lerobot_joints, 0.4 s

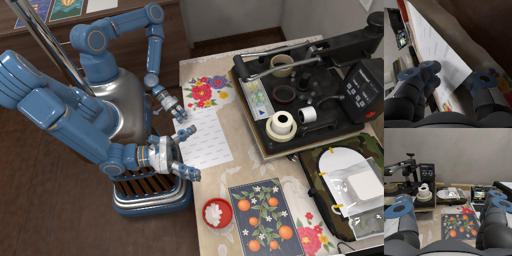R joints 44 2 -10 144 122 67 -82, 390 -404 380, 100 -3 -7, -3 -100 1, 115, tips 0 -72 116, 15 70 117, -15 70 117. L joints 48 87 22 133 -32 -44 -84, 320 -21 3, 48 -71 -52, -29 43 -85, 21, tips 0 22 116, 15 -20 117, -15 -24 117. Torso joints 200. Camera 456 -760 1053, -7 54 -84, 98 -10 -15
{"right_j1.pos": 44.4, "right_j2.pos": 1.6, "right_j3.pos": -10.3, "right_j4.pos": 144.4, "right_j5.pos": 121.9, "right_j6.pos": 67.1, "right_j7.pos": -82.0, "right_grip.pos": 100, "right_thumb_x.pos": 0.0, "right_thumb_y.pos": -71.6, "right_thumb_z.pos": 115.8, "right_index_x.pos": 15.2, "right_index_y.pos": 70.4, "right_index_z.pos": 117.4, "right_middle_x.pos": -15.2, "right_middle_y.pos": 70.4, "right_middle_z.pos": 117.4, "left_j1.pos": 48.0, "left_j2.pos": 87.3, "left_j3.pos": 21.8, "left_j4.pos": 133.5, "left_j5.pos": -31.8, "left_j6.pos": -43.6, "left_j7.pos": -84.4, "left_grip.pos": 19, "left_thumb_x.pos": 0.0, "left_thumb_y.pos": 21.8, "left_thumb_z.pos": 115.9, "left_index_x.pos": 15.1, "left_index_y.pos": -20.1, "left_index_z.pos": 117.5, "left_middle_x.pos": -15.3, "left_middle_y.pos": -24.4, "left_middle_z.pos": 117.0, "t1.pos": 200.3}

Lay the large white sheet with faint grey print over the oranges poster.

{"right_j1.pos": 44.4, "right_j2.pos": 1.7, "right_j3.pos": -10.3, "right_j4.pos": 144.4, "right_j5.pos": 122.0, "right_j6.pos": 67.1, "right_j7.pos": -82.0, "right_grip.pos": 100, "right_thumb_x.pos": 0.0, "right_thumb_y.pos": -71.6, "right_thumb_z.pos": 115.8, "right_index_x.pos": 15.2, "right_index_y.pos": 70.4, "right_index_z.pos": 117.4, "right_middle_x.pos": -15.2, "right_middle_y.pos": 70.4, "right_middle_z.pos": 117.4, "left_j1.pos": 47.1, "left_j2.pos": 86.3, "left_j3.pos": 22.4, "left_j4.pos": 134.6, "left_j5.pos": -30.4, "left_j6.pos": -44.3, "left_j7.pos": -84.5, "left_grip.pos": 7, "left_thumb_x.pos": 0.0, "left_thumb_y.pos": 14.1, "left_thumb_z.pos": 116.0, "left_index_x.pos": 15.1, "left_index_y.pos": -11.3, "left_index_z.pos": 118.5, "left_middle_x.pos": -15.3, "left_middle_y.pos": -18.5, "left_middle_z.pos": 117.1, "t1.pos": 200.3}
